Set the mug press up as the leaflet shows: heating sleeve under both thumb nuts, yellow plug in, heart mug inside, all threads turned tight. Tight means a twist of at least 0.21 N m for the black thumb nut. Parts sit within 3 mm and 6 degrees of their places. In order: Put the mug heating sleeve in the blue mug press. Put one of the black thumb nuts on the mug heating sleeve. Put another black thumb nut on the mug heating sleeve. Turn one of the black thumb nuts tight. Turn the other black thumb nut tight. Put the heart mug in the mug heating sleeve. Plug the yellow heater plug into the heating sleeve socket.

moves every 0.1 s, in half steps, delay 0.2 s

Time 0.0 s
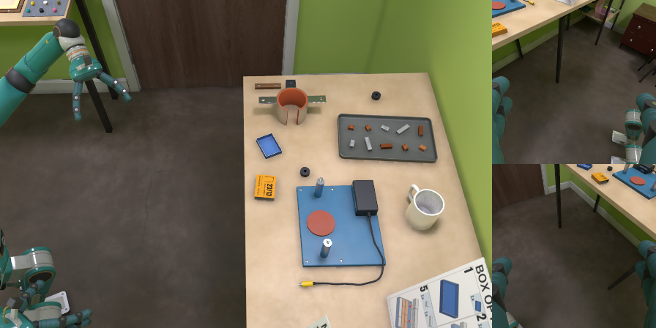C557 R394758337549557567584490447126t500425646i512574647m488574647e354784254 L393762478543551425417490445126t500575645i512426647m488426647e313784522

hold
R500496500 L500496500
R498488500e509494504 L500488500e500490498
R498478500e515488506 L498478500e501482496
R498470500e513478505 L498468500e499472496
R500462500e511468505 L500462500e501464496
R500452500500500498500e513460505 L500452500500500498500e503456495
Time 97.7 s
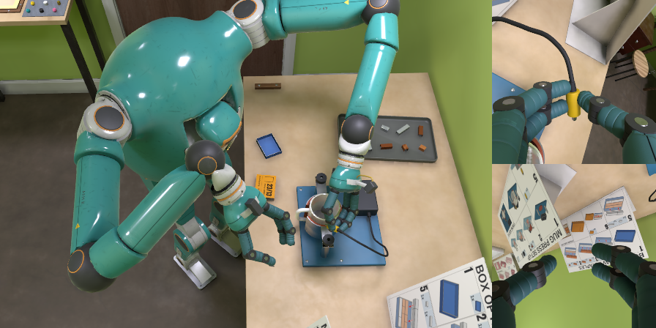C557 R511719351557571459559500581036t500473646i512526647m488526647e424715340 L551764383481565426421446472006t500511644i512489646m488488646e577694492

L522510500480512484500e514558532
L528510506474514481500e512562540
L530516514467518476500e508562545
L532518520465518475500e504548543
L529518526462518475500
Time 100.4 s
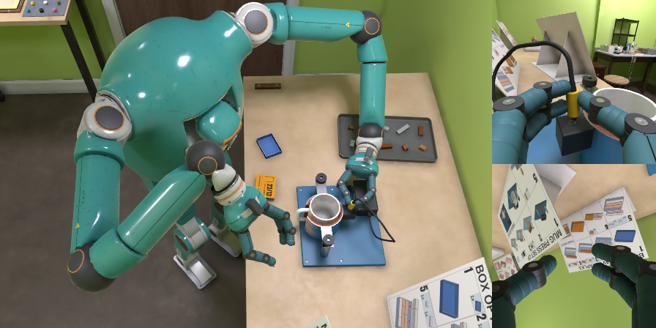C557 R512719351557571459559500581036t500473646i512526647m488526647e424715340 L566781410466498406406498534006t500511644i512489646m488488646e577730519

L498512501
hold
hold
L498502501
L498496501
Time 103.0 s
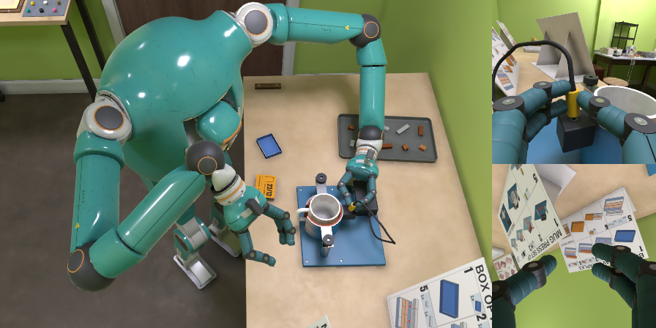C557 R511719351557571459559500581036t500473646i512526647m488526647e424715340 L566782410466497406406496534006t500511644i512489646m488487647e577732518

L498522501
L499524503
L499526503
hold
L499526503
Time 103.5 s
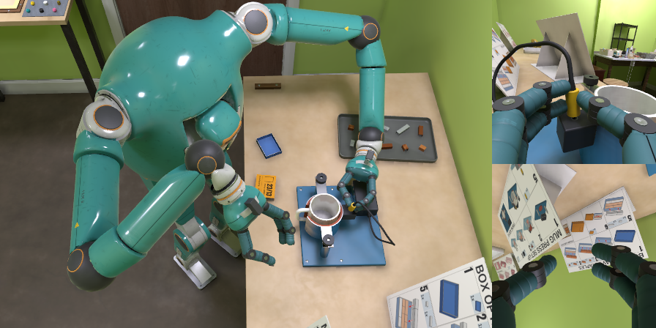C557 R511719351557571459559500581036t500473646i512526647m488526647e424715340 L566783410466495406406497534006t500511644i512488646m488487646e577733517

hold
hold
L499520503
L499514503
L499510503
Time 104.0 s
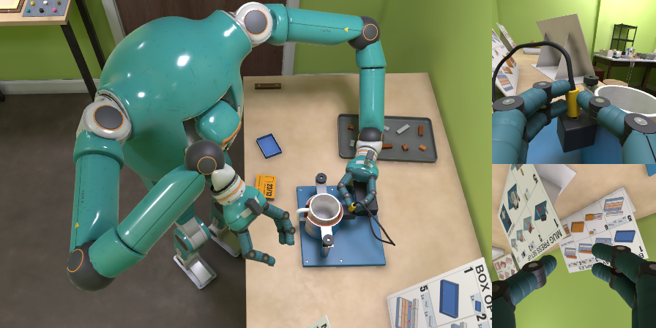C557 R511719351557571459559500581036t500473646i512526647m488526647e424716340 L566783410466495406406497534006t500511644i512488646m488487646e577733517

L499506503
hold
L498506501
hold
hold
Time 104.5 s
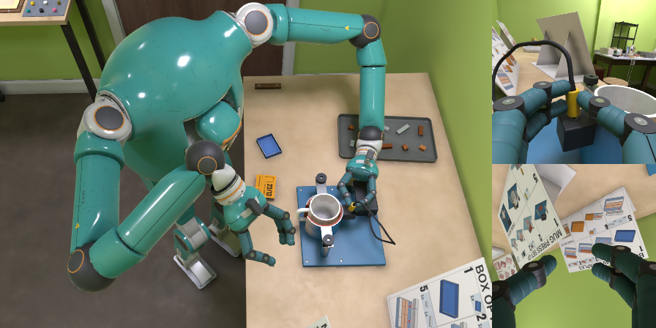C557 R511719351557571459559500581036t500473646i512526647m488526647e424715340 L566782410466497406406496534006t500511644i512488646m488487646e577732518

L499500503
L499494503
L498488501
L500484500t500476487i500520491m500521490
L499492503t500477487i500519491
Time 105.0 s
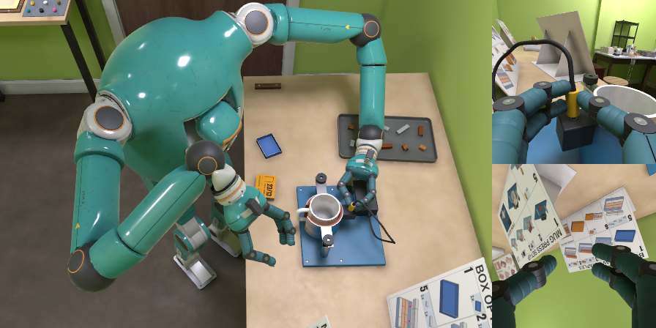C557 R512719351557571459559500581036t500473646i512526647m488526647e424715340 L566781410466497406406496534006t500511644i512489646m488487647e577731519

Lt500482491i500516493m500517493
hold
hold
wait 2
L500504500506498501500
L499508498509498503500
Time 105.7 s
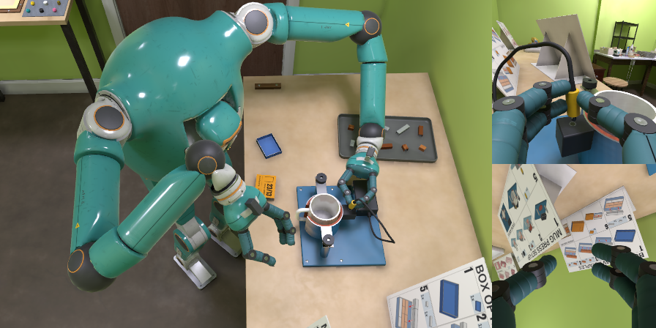C557 R511719351557571459559500581036t500473646i512526647m488526647e424715340 L566780410466498406406496534006t500511644i512488646m488487647e577730519

L500510500508500502500
L500510500
L502510499501500502500
L500512500
Lt500480489i500517492m500519491
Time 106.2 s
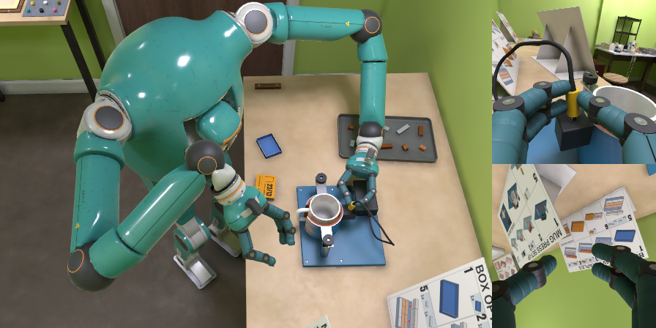C557 R511719351557571459559500581036t500473646i512526647m488526647e424715340 L566782410467502406406494533006t500511644i512488646m488487647e578729519

Lt500477487i500519491m500521490
Lt500475485i500522489m500523488
Lt500474484i500523489m500524488
hold
L499502503
L499498503
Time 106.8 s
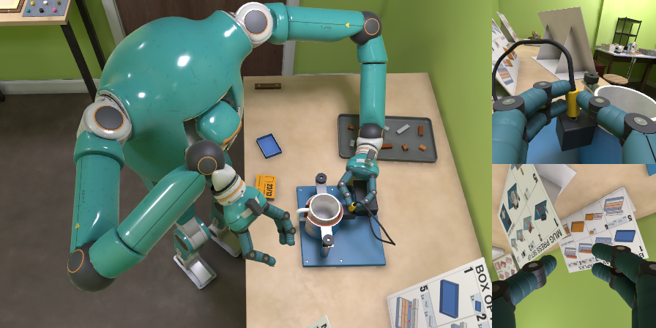C557 R511719351557571459559500581036t500473646i512526647m488526647e424715340 L566782410467501406406493533006t500511644i512488646m488487647e578730519

L498492501
L498488501
hold
Lt500476487i500521490m500522490
L500498500t500481491i500516493m500517492
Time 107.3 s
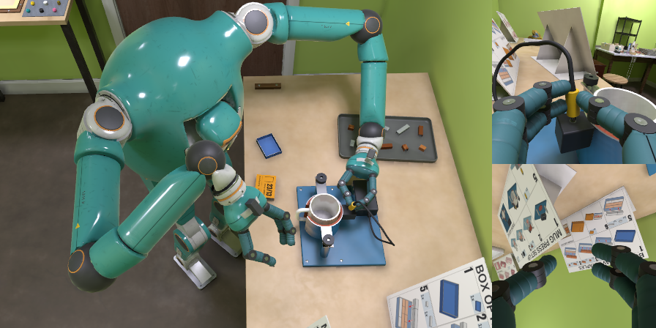C557 R512719351557571459559500581036t500473646i512526647m488526647e424715340 L566781410467502406406493533005t500510644i512489646m488487647e578729520

Lt500482491
L500500500
L498502501493500500500
L498506501487500502500
L500510500491500504500
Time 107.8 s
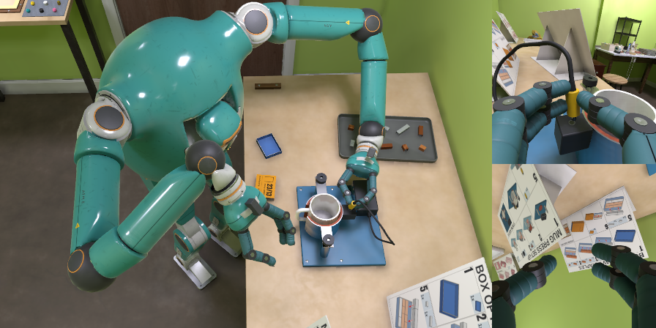C557 R511719351557571459559500581036t500473646i512526647m488526647e424715340 L566780410467501406406493533006t500511644i512488646m488487647e578729519

L500510500
L500510500
L500510500
L500510500t500480490i500517492m500518492
L497508502500500500500t500477488i500520491m500521491
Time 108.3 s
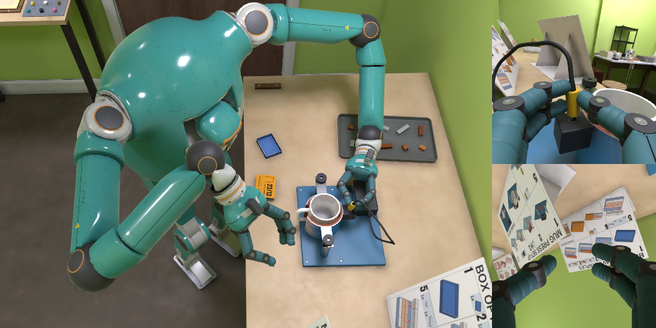C557 R511719351557571459559500581036t500473646i512526647m488526647e424715340 L566782410467495406406493533006t500511644i512488646m488486647e577733518

Lt500475485i500522489m500523489
Lt500474484i500523488m500524488
hold
hold
L498500501
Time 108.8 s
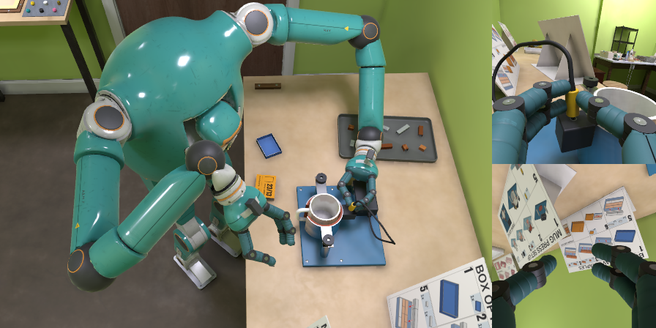C557 R512719351557571459559500581036t500473646i512526647m488526647e424715340 L566782410467495406406494533005t500510644i512488646m488486647e577733518

L498496501
L498490501
L498486501t500477487i500521490m500522490
Lt500474485i500523489m500524488
Lt500479489i500519491m500520491
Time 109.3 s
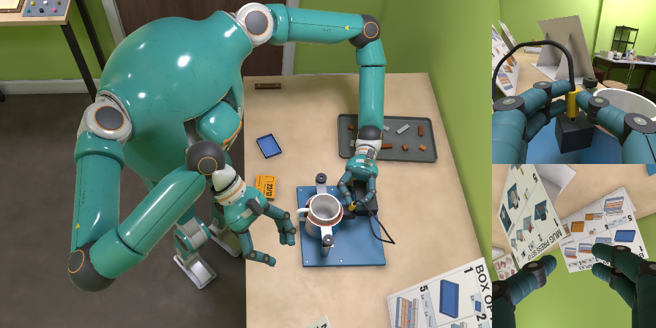C557 R512719351557571459559500581036t500473646i512526647m488526647e424715340 L566781410467495406406494533005t500510644i512488646m488486647e577732519

L500500500t500482491i500516493m500518492
hold
hold
L500498500509500496500
L502500499518500495500
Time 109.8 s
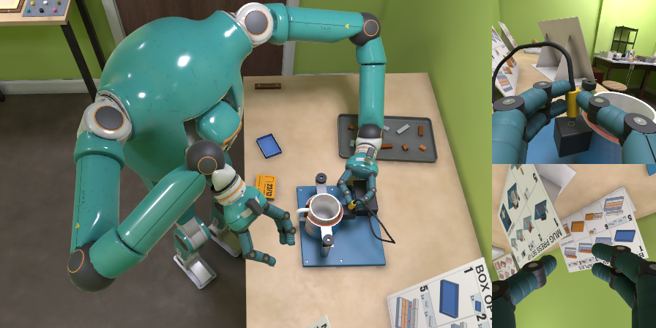C557 R512719351557571459559500581036t500473646i512526647m488526647e424715340 L566780410467495406406494533006t500511644i512488647m488487647e577732519

L501502497518500495500t500480490i500518492m500519492
L499506498512500497500t500481490i500516492m500518492
L500506500506500498500
L500508500
L500510500
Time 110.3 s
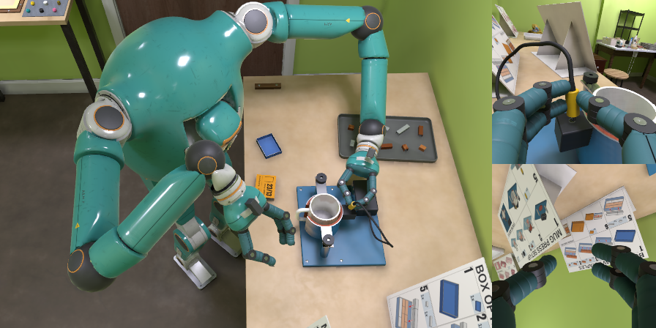C557 R511719351557571459559500581036t500473646i512526647m488526647e424715340 L566781410467508406406493532006t500511644i512488646m488487647e578726520

L500512500
Lt500479488i500519491m500520491
Lt500476486i500521490m500522489
Lt500474484i500523489m500524488
hold
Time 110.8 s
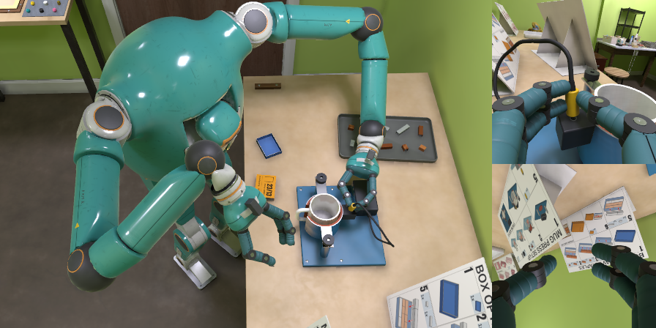C557 R512719351557571459559500581036t500473646i512526647m488526647e424715340 L566782410467507406406493532006t500510644i512488646m488486647e578727519

hold
L501512504
L501516504
L499520506
L499524506
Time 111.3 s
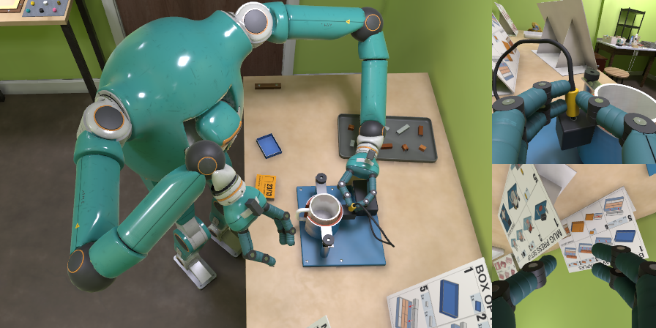C557 R511719351557571459559500581036t500473646i512526647m488526647e424715340 L566782410467507406406493533005t500510644i512488646m488486647e578728519

L499528506504500499500
L499532506
hold
L500532507
hold
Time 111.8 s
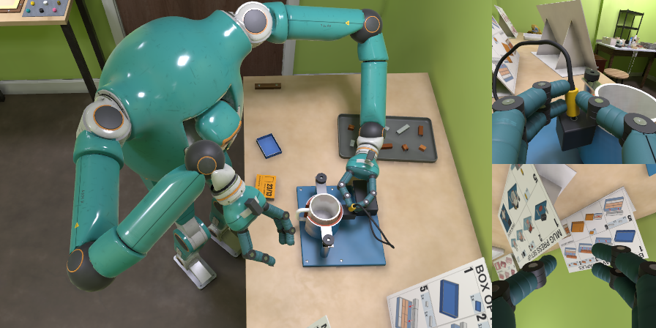C557 R511719351557571459559500581036t500473646i512526647m488526647e424715340 L566782409467506406406494533005t500510644i512488647m488487647e578729519

hold
L500526507
L500518507
L500512507
L499508506
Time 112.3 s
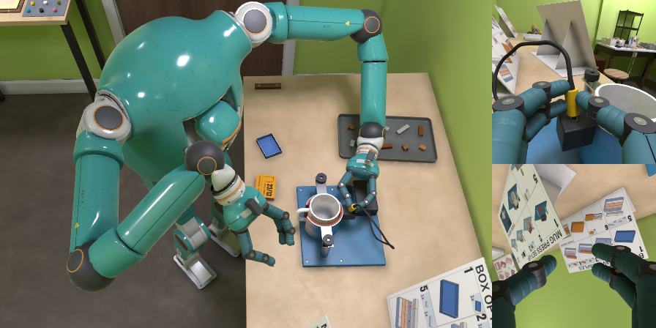C557 R511719351557571459559500581036t500473646i512526647m488526647e424716340 L566782409467506406406494533005t500510644i512488647m488487647e578728519

L499508506
hold
hold
hold
L499502503
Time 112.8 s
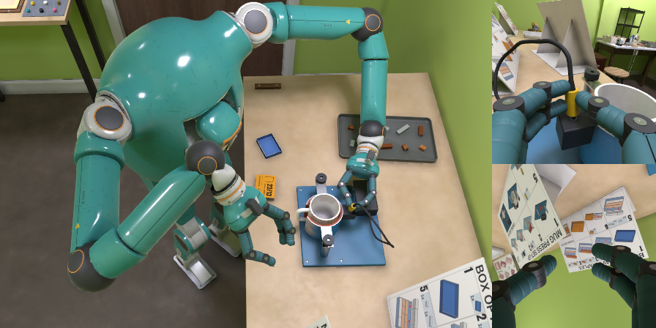C557 R511719351557571459559500581036t500473646i512526647m488526647e424715340 L566782410467507406406493533005t500510644i512488647m488486647e578727519

L499496503
L499490503e501486502
L499488503e500486500
Lt500477487i500521490m500522490e500492500
Lt500482491i500516492m500518492
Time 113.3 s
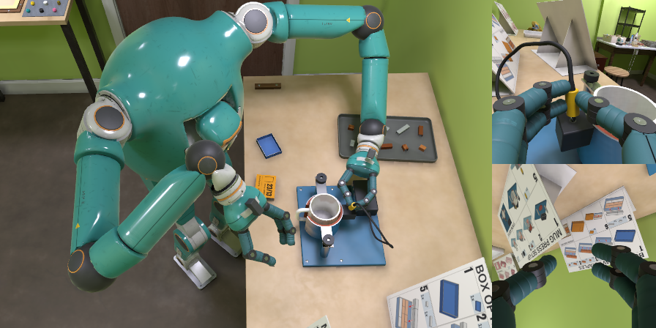C557 R511718351557571459559500581036t500473646i512526647m488526647e424715340 L566780410467508406406493533005t500510643i512488647m488487647e578725520

L500502500t500483491
hold
hold
hold
hold
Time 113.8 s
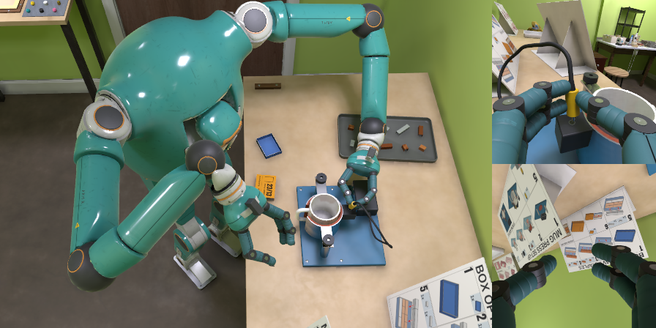C557 R511719351557571459559500581036t500473646i512526647m488526647e424715340 L566780410467508406406493533005t500510644i512488646m488487647e578725520

L500504500
hold
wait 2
L498502501492494495500
L497502502486488490500
L493504504481482486500
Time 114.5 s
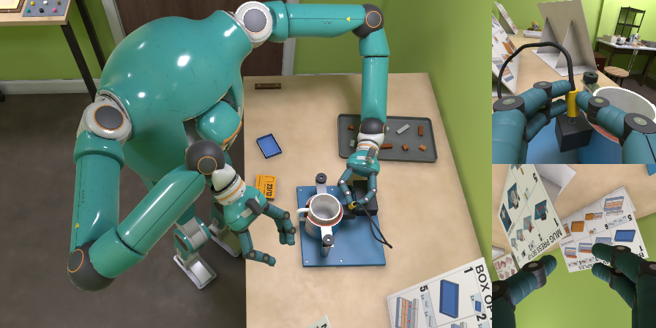C557 R511719351557571459559500581036t500473646i512526647m488526647e424715340 L566780410467508406406494532005t500510644i512488646m488487647e578726520

L493502504477480484500
L495504503480482487500t500481490i500517492
L497504502483488489500t500482491i500516493
L498502501491492494500
hold
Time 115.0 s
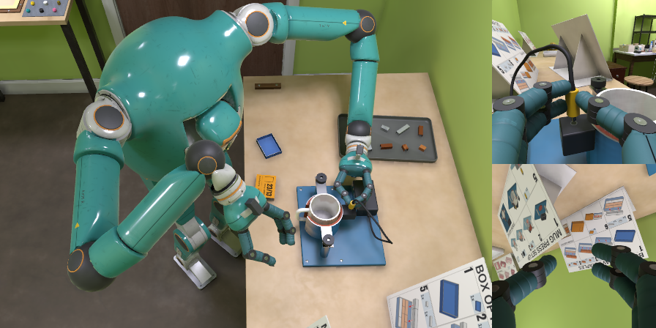C557 R512719351557571459559500581036t500473646i512526647m488526647e424715340 L565780411482494402402510517005t500510644i512489646m488487647e575737526

L498500501498500501500
Lt500490495i500510496m500509496
Lt500507505i500497503m500496503
Lt500506505i500499503m500498503
Lt500504504i500500502m500500502
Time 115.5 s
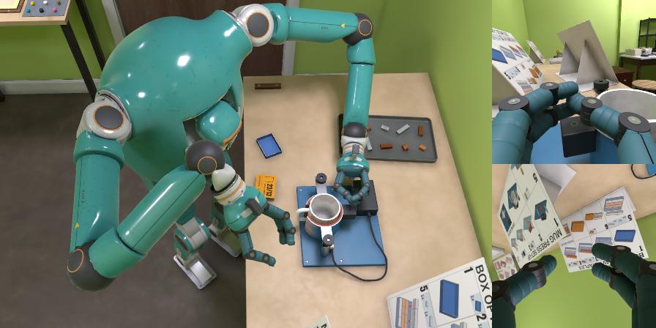C557 R512719351557571459559500581036t500473646i512526647m488526647e424715340 L565780411484491402402512514000t500501640i512496644m488496643e574738526

Lt500501502m500502501
R500500500 L500492500502500499500t500501501i500498500m500499501
L501476497504500499500t500508501i500492501m500492501
L501456490512498500500t500516500i500485500m500485500
L502440482524496496500t500517500i500483500m500484500
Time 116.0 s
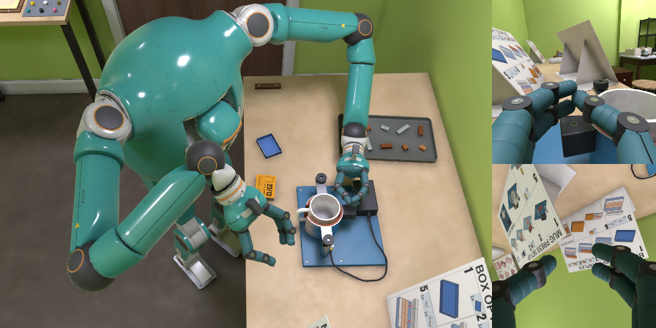C557 R512719351557571459559500581036t500473646i512526647m488526647e424715340 L565779411484492402402512515000t500507645i512494646m488494647e574736527

L500436478530496495500
L498446482528498496500
L498464487519500497500m500497500
L501482494509500499500
hold
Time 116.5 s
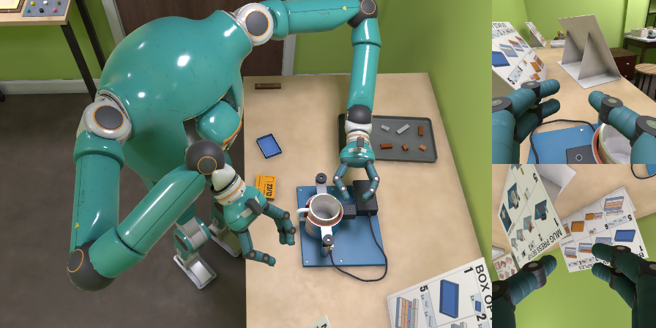C557 R511719351557571459559500581036t500473646i512526647m488526647e424715340 L565765406487513402402512514031t500525646i512476647m488477647e576723530

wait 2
L500500500
hold
L499502498
L499506491504500502500
L501512483509500503500
L501516473515502505500
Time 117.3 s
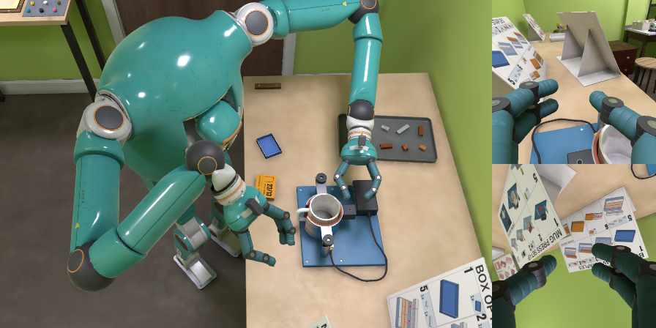C557 R512719351557571459559500581036t500473646i512526647m488526647e424715340 L565764406487516402402511515032t500525646i512476647m488476647e576723530

L500522464520502506500
L501526458525502505500
L501530454530502506500
L500530450533500507500e509510441
L500528450538496506500
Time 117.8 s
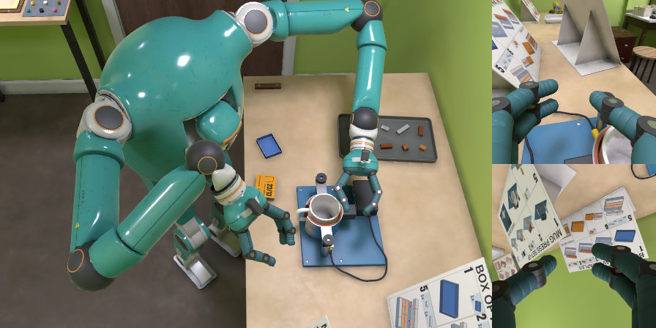C557 R512719351557571459559500581036t500473646i512526647m488526647e424715340 L565770397485532407402504517032t500525646i512476647m488476647e578722519

L500526452542494506500
L500516452542492506500
L496514457544490505500e497492418
L494508466544488502500e494492421
L493500471543486500500e490486418
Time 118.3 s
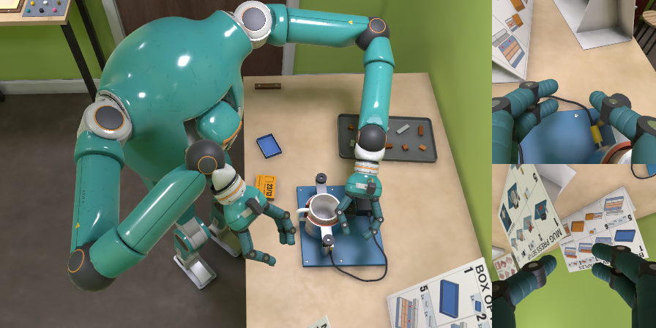C557 R511719351557571459559500581036t500473646i512526647m488526647e424715340 L564778384485562423401492512032t500525646i512476647m488476647e579723499

L492496477542486499500e488482419
L491486482540484495500e484476424
L488484489537484495500e481476431
L488476493532484494500e478476438
L489478498529486493500e479480447
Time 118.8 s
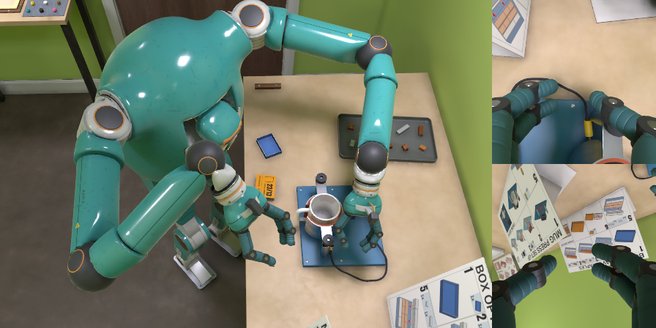C557 R512719351557571459559500581036t500473646i512526647m488526647e424715340 L562777378494587451401491495032t500525646i512476647m488476647e575718479

L490478499524488494500e482482454
L491484501520490494500e486486464
L494484502514492496500e488488474
L495490503508496497500
L498494501503498498500
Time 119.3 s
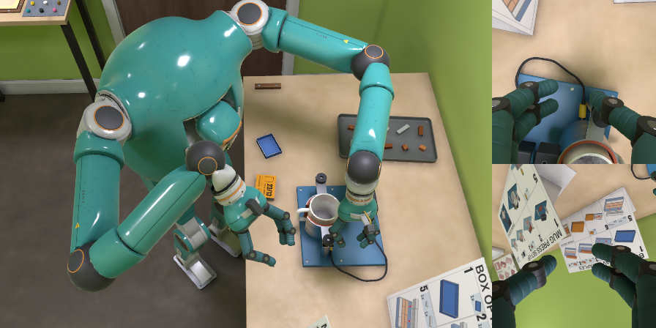C557 R512719351557571459559500581036t500473646i512526647m488526647e424715340 L560772378504596472402499482032t500525646i512476647m488476647e571714468

hold
hold
hold
hold
hold
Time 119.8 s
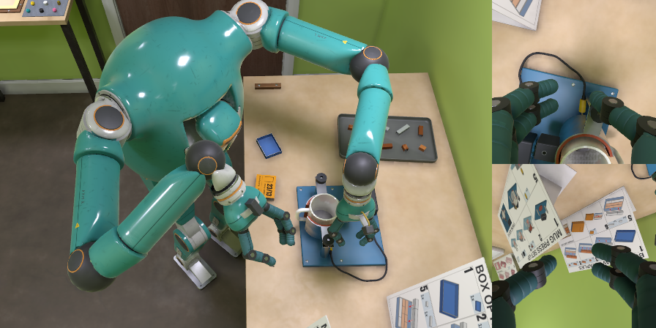C557 R512719351557571459559500581036t500473646i512526647m488526647e424715340 L559771379505597474402500481032t500525646i512476647m488476647e570713467

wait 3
L503520493501488502500t500495500i500505500m500506500
L508542487503474505500
L511556483504456507500t500495500i500505500
L513558480505438508500t500495500i500505500m500505500
L513560480507428507500t500499500i500501500m500501500
L511558481506426506500t500493497i500505498m500506498
